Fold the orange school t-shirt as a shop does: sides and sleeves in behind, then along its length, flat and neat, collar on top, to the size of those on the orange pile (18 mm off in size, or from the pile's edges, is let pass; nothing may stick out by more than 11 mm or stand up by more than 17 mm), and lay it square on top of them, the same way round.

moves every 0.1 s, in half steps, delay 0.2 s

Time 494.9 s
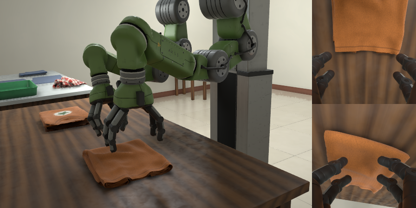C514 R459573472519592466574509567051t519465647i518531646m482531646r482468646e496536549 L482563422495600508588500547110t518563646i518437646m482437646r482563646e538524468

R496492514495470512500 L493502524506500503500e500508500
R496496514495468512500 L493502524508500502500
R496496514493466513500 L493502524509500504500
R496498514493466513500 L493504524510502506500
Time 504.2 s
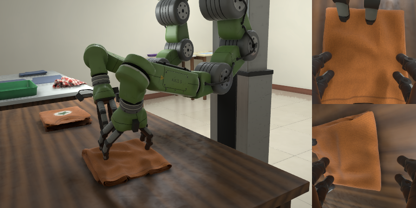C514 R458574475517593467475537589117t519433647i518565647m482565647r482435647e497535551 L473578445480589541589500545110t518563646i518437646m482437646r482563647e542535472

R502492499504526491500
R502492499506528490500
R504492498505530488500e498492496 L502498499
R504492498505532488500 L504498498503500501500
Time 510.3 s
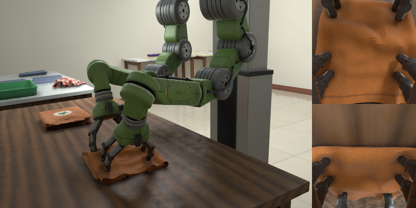C514 R460587470517592465589500545115t519435647i518566647m482565647r482435647e498542550 L473586443477587544588500547110t518563646i518437646m482437647r482564647e542539471

L499500503m500501499
hold
hold
Lr500499500
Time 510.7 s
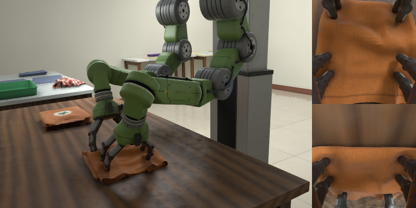C514 R460587470517592465589500545115t519435647i518566647m482565647r482435647e498542550 L473586444476587544588500547110t518563646i518437646m482438646r482563647e542539471

Ri500499500 Lm500500501
hold
Lm500500501r500499501
L502500499
L504500495500502500500
L504500495
L505498493
L506500490500502500500r500499500
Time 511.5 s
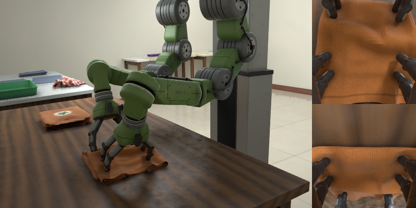C514 R460587471517592465589500545115t519435647i518565647m482565647r482435647e498542550 L473586444476587544588500547110t518563646i518437646m482437647r482563647e542539471

Rt500501500 L506500490
L506500490500502500500
L507500492
Rt500500501 L505500493
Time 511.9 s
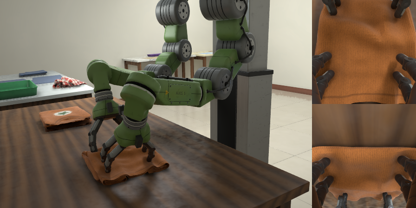C514 R460587471517592465589500545115t519435646i518565647m482565647r482435647e498542550 L474586441477586545589500546110t518563646i518437646m482437647r482563647e541538470

L504498495r500500499
L504498498
L502500499
hold
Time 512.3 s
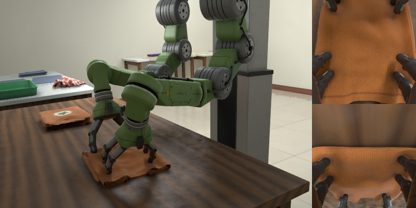C514 R460587471517592465589500545115t518434647i518565647m482565647r482435647e498542550 L475586440477586545589500545110t518563646i518437646m482437647r482562647e541538469

hold
Rt500501500
Lr500501500
L501498502
L501496502
Rt501500500i500500499 L500492500r500500501
L502488499
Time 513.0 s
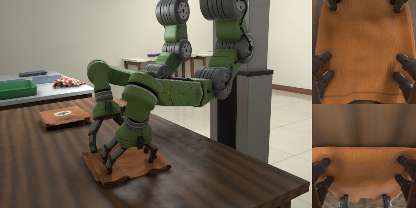C514 R460587471517592465589500545115t518435647i518565647m482565647r482435647e498542551 L475586439477586545589500545110t518563646i518437646m482437647r482563646e541538469

L503484496
Rt501500499 L503482494
Ri500500501 L503488496
hold
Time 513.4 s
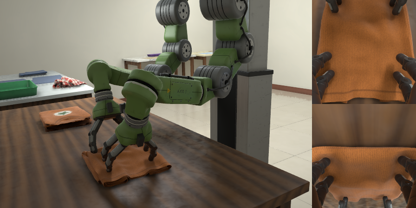C514 R460587470517592465589500545115t518434647i518566646m482565647r482435647e498542551 L476583439477586545589500545110t518563646i518437646m482437647r482563647e541536468

Ri500499501 L501498502
Rt500501501i500499501
Lt500498500i500503500m500502500r500499500
L503492496t500495500i500506500m500504500r500496500
L505484488m500504500
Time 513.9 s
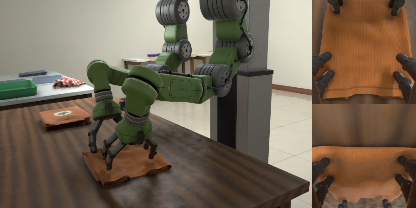C514 R460587470517592465589500545116t519434646i518566646m482565647r482435647e498542550 L476582438477586545589500545110t518563646i518437646m482437647r482563647e540535468

L508480480m500504500r500496500
L508482477t500500501i500504501
L511484474t500495501i500512501m500511501r500490501
L510486472t500499500i500499500m500501500r500499500
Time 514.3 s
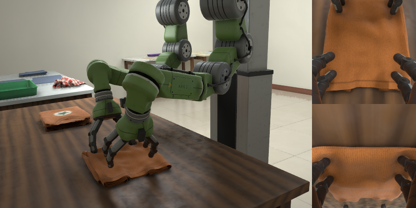C514 R460587470517592465589500545115t518435646i518566647m482565647r482435647e498542550 L477579435477586545589500545100t518558646i518442646m482442647r482559647e540534466

L509492470t500496500i500505500m500507500r500493500e492482481
Re501496502 L509494470t500502499i500494499m500495499r500504499e492478481
L511498474e495488482
Ri500499500 L510502476i500495500e496498484
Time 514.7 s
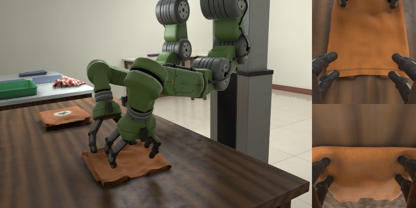C514 R460586470517592465589500545115t518435646i518566647m482565647r482435647e498542551 L479576428477586545589500545092t518555647i518447647m482448647r482553647e538530463

L509506479t500501500e495500487
L507508483e496498488
L503510489e498498492
L502510492e497500495
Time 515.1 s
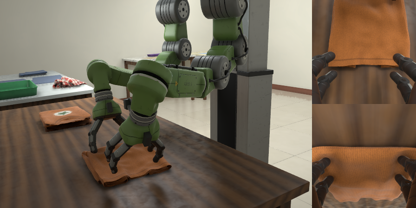C514 R460587470517592465589500545115t518435647i518566647m482565647r482435647e498542551 L481577423477586545589500545099t518557646i518442647m482443646r482557647e537528459

L503510496e498502496
L501506497
L502504499
L501504502
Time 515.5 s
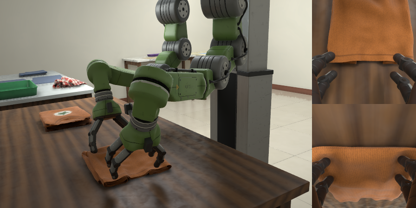C514 R460587470517592465589500545115t518435647i518566646m482565647r482435647e498541551 L481580421477586545589500545099t518558646i518442647m482443646r482557647e537528457

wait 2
Ri500498501
hold
Rt501500501
hold
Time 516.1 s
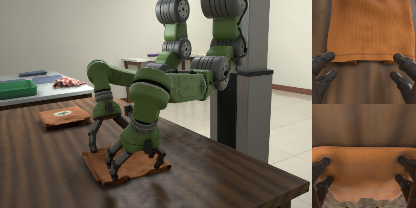C514 R460587470517592465589500545115t518435647i518566647m482565647r482435647e498541551 L481581420477586545589500545099t518558646i518442647m482443646r482557647e537529457

L501502502
L501504502
Ri500499500 L499506503
L499510503
Rt500500499 L498512505
L498512505
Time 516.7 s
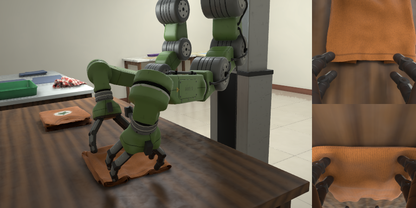C514 R460586470517592465589501545115t519435647i518565647m482565647r482435647e498541551 L481582420477586545589500545099t518558646i518442647m482443646r482557647e537529457

L497512506
L496512509
L495508512
L496504514
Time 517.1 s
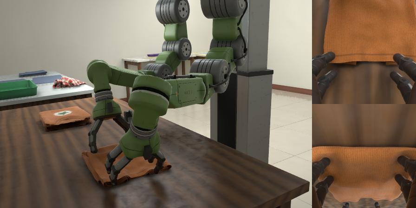C514 R460587470517592465589500545115t519435646i518566647m482565647r482435647e498541551 L480585421477586545589500545099t518558646i518442647m482443646r482557647e537531458

L495502516
L495502516
L494500514
Rt500500501 L493498513
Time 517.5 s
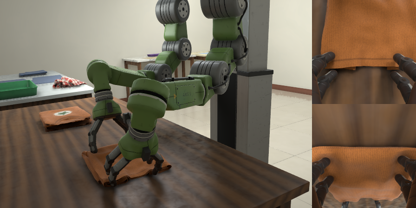C514 R460587470517592465589500545115t519434646i518566646m482565647r482435647e498541551 L479586424477586545589500545099t518558646i518442647m482443646r482557647e537532459

L493498513
L495498512
L497498511
L497498511
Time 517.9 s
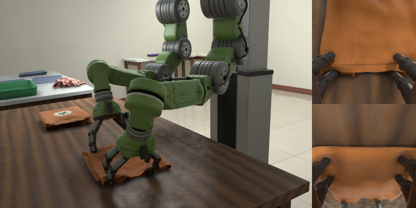C514 R460587470517592465589500545115t518434647i518566646m482565647r482435647e498541551 L478587426477587545589500545099t518558646i518442647m482443646r482557647e537532461

L498500508
L497500506
L498500505
L500498504
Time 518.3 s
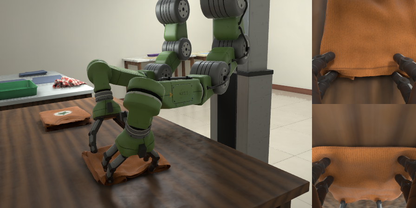C514 R460587470517592465589500545115t518435647i518566646m482565647r482435647e498541551 L477586428477587545589500545099t518558646i518442647m482443646r482557647e537533462

Rt500500499i500498501 L500498504
hold
hold
hold
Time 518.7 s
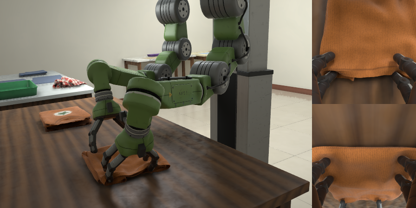C514 R460587470517592465589500545115t518435647i518566647m482565647r482435647e498541551 L477587429477586545589500545099t518558646i518442647m482442646r482558647e537533462

hold
L500498504
L498498505
Rt500500501 L498500505
L498500505
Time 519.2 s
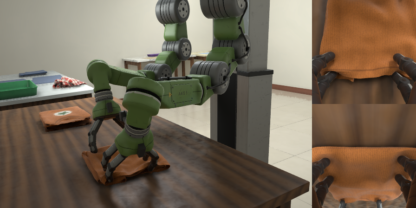C514 R460587470517592465589500545115t518434646i518565647m482565647r482435647e498541551 L476586429477586545589500545099t518558646i518442647m482442646r482558647e538533462

Ri500499500 L498498505
Rt501500500 L498498505
L500500504
L501502502
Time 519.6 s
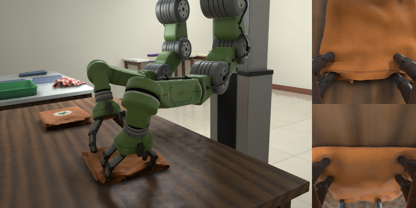C514 R460587471517592465589500545115t518434647i518565647m482565647r482435647e498541551 L476586430477586545589500545099t518558646i518442647m482442646r482558647e538533463

L501504502
L501506502
R502500504
R502496504 L501504502
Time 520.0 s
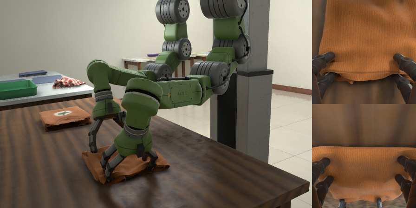C514 R460587470517592465589500545115t519434647i518565647m482565647r482435647e498541551 L476587430477586545589500545099t518558646i518442647m482442646r482558647e538533463

Rt500501500 Lm500500501
hold
R499500503
R498500505 Lr500499500
R498500508
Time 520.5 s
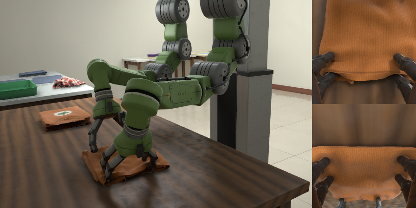C514 R460586471517592465589500545115t519434647i518565647m482565647r482435647e498541551 L476587430477587545589500545099t518558646i518442647m482443646r482558646e538533463

R498500508 Lm500499500r500499501
R498500508500498500500
R496500509
R496500509t500500501i500501500
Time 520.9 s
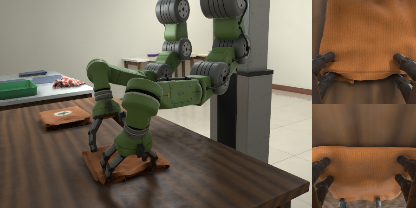C514 R459586472518592465589500545114t518435646i518565647m482565647r482435647e498541551 L476587430477587544589500545099t518558646i518442647m482443647r482558646e538533463

R498498508
R498498508 Lr500498500
R498500508
R497500506
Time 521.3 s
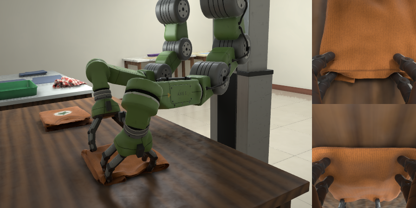C514 R459586474518592465589500546115t518435647i518565647m482565647r482435647e498541552 L476587430477587545589500545099t518558646i518442647m482443647r482558647e538533463

R498500505500498500500t501500499 Lm500499500
R498500505
hold
hold
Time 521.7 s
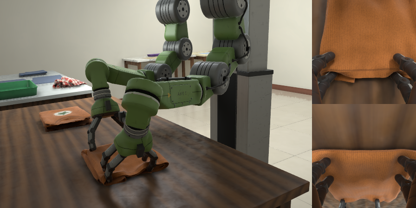C514 R458586475518592465589500546115t518435647i518566647m482565647r482435647e498541552 L476587430477587544589500545099t518558646i518442647m482443647r482558647e538533463

Rt500499500
Lm500498499
Ri500499500
hold
Lm500499500
R500500500
hold
Rt500501500
Lm500500501
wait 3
R500504500t499500500 Lr500498501
R500506500 L502504504500502500500
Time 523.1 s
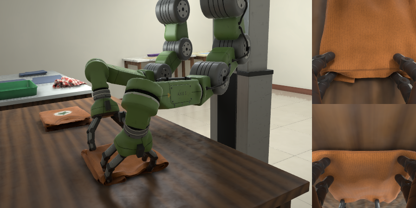C514 R458586475518592465589500546115t519435646i518565647m482565647r482435647e498541552 L476587430477587545589500545099t518558646i518442647m482442647r482558646e538533463

R501506502
R501506502t500499500
R501506502 L501504502
L501504502500500500500
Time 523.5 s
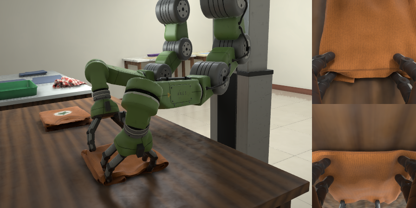C514 R458587475518592465589500546115t518435646i518566646m482565647r482435647e498542552 L476587430478587544589500545099t518558646i518442647m482442647r482557647e538533463

Rt501499501 L502502499499500498500m500501500
L504500498497500499500
L504498498495500498500r500499500
L504494498495500498500
L503490496495500498500
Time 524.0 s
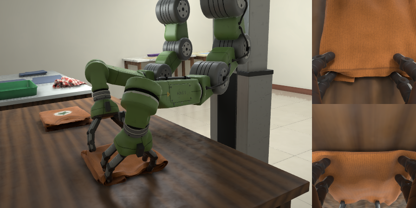C514 R458587475518592465589500546116t518434647i518566646m482565647r482435647e498542552 L476587430478587544589500545099t518558646i518442647m482442647r482557647e538533463

Rt501499499 L503486496494500497500r500501500
L504484498493500495500
Ri500498501 L503482501493500495500
Rt501499499 L503480501491500496500
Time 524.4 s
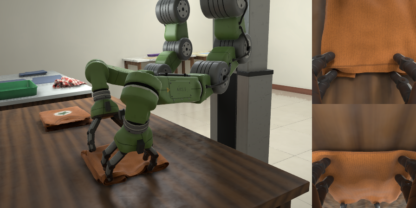C514 R458587475518592465589501546116t518435647i518566646m482565647r482435647e498542552 L477585429480590539589500545099t518558646i518442647m482442647r482556647e538532464

L502478504492500498500
L499478507494500497500
Rt501500500 L498478510493500495500
L499476512491500496500
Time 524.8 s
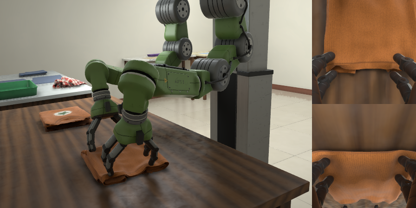C514 R458587475518592465589500547116t518434646i518566646m482565647r482435647e498542552 L477581428482592534589501545099t518558646i518442647m482442647r482557647e538531465

Ri500497501 L499476514491502496500
Rt501500501 L496478518493502495500e501498511
L497478520494500497500e500502509
L497480520495500498500e502500508
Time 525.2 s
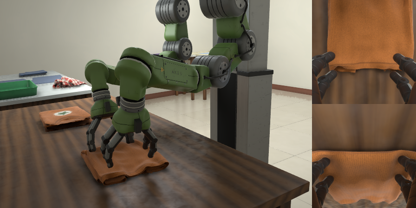C514 R458587475518592465588500547116t519434646i518566647m482565647r482435647e498542552 L477577430486595528589501545099t518558646i518442647m482442647r482557647e539529468

L494482519496500497500e501498506
L495486516496500497500
L497490515496500497500
L499494512
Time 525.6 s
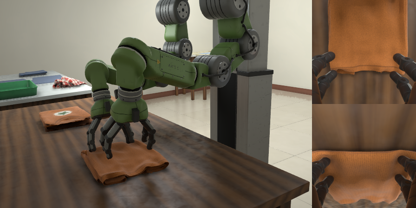C514 R458587475518592465588500547116t519434647i518566647m482565647r482435647e498542552 L476573434487596524589501545099t518558646i518442647m482442647r482557647e539529470

L499494507
hold
Rt500500499i500497501
hold
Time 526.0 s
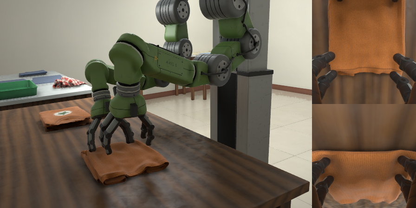C514 R458587475518592465588500547116t519434647i518566647m482565647r482435647e498542552 L475571436489597522589500545099t518558646i518442647m482442647r482557647e540528471

hold
R502500504t500500501 Lt500506500i500494500m500494500r500506499
R500494504 Lt500511500i500489500m500489500r500512499
R498484505 L500498504t500514501i500485500m500484500r500516500
R499472507i500498500 L498498508497500499500r500512500
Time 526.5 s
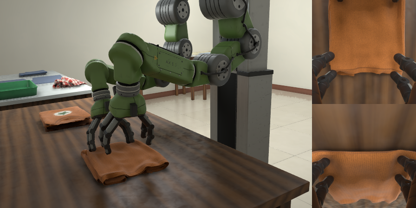C514 R458587475518592465589500547115t518434646i518565647m482565647r482435647e498542552 L475571436489597522589500545101t518559647i518441647m482442647r482558647e540528471

R499464512i500500499 L496500514495500498500t500506500
R497458515i500502499 L495500521495500498500m500499500
R493452522 L492498527494500497500e500510509
R492450527503500501500 L489500531491500496500
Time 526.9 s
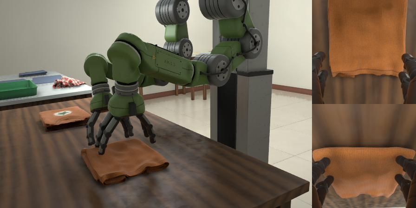C514 R457581476518592465589500546113t518434647i518563647m482565647r482435647e498541553 L475571438490597520589500545126t518573647i518426647m482426647r482574647e540528472

R490452532505500502500 L487502532490500494500
R488452538505498502500 L488504533490500494500
R486458546505498502500 L487506534488500495500
R483462550506498503500 L488508533488500495500
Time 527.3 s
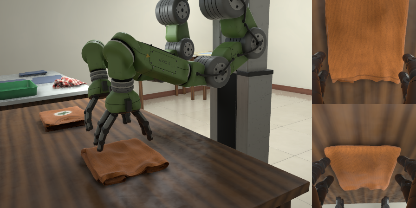C514 R455570483517593467589500546115t518434647i518565646m482565647r482435647e497537554 L472571444494599513589500545126t518574647i518426647m482426647r482574647e540530474

R483466552509498504500 L489510531491500496500
R482472555509498504500 L492514527491500496500
R480480556508498502500 L492520523492500498500
R481486553508496502500 L494522519494500497500
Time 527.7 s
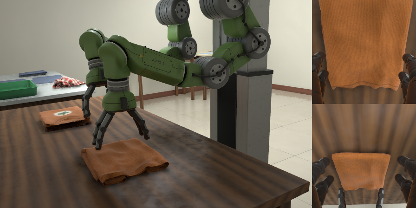C514 R451562494515595471588501547115t518434647i518565646m482565647r482435647e497532556 L469574451498600505589500545126t518574647i518426647m482426647r482574647e540531476

R483490550509496504500 L496526514496500497500
R483492545509498504500 L497528511497500499500
R487496536506500503500 L499528507
R490498528506498503500 L500526504
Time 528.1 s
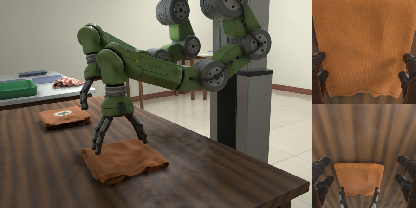C514 R447559505513596477587500549115t518434647i518565646m482565647r482435647e498526560 L468579454500600500589500545126t518574647i518426647m482426647r482574647e540533477

R494498519506498503500 L502522504
R497498511e497502499 L502520504e503504501
R500500504503500501500 L501514502
L503508501
